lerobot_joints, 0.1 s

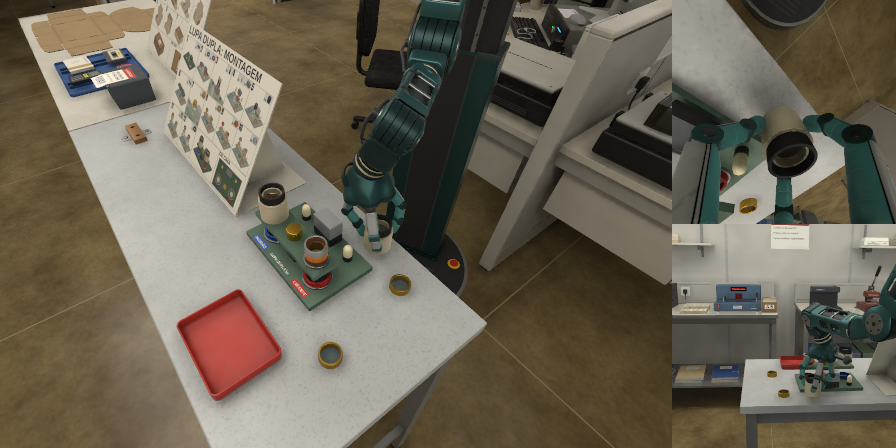R joints -9 19 74 -25 -98 -79, 478 55 46, 1 26 -97, 7 96 26, 50, tips 0 -33 152, 29 17 152, -28 16 152. Torso joints 829. Base. Camera 944 221 588, -60 -33 -73, -50 87 1
{"j1.pos": -9.1, "j2.pos": 18.5, "j3.pos": 73.9, "j4.pos": -24.6, "j5.pos": -97.9, "j6.pos": -79.3, "grip.pos": 34, "thumb_x.pos": 0.0, "thumb_y.pos": -33.0, "thumb_z.pos": 151.7, "index_x.pos": 29.2, "index_y.pos": 16.9, "index_z.pos": 151.7, "middle_x.pos": -28.3, "middle_y.pos": 16.4, "middle_z.pos": 151.7, "t1.pos": 829.4, "forward.pos": 0.0, "left.pos": 0.0, "turn_left.pos": 0.0}

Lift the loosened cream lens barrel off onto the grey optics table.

{"j1.pos": -9.1, "j2.pos": 18.6, "j3.pos": 71.1, "j4.pos": -24.5, "j5.pos": -95.3, "j6.pos": -78.2, "grip.pos": 24, "thumb_x.pos": 0.0, "thumb_y.pos": -22.4, "thumb_z.pos": 148.2, "index_x.pos": 14.7, "index_y.pos": 8.4, "index_z.pos": 145.8, "middle_x.pos": -14.3, "middle_y.pos": 9.4, "middle_z.pos": 146.7, "t1.pos": 829.5, "forward.pos": -0.2, "left.pos": 0.0, "turn_left.pos": 0.0}
